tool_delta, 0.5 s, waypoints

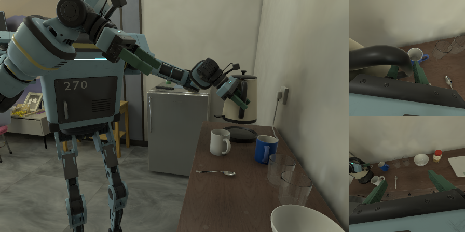R -55 49 548, 83 55 -8, -10 1 -100, 110. L 293 220 866, 74 63 -23, -47 26 -84, 34. Camera 440, 1 30 95, 100 -2 0

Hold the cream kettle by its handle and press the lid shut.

R500500499500500500500 L455443559519494491466
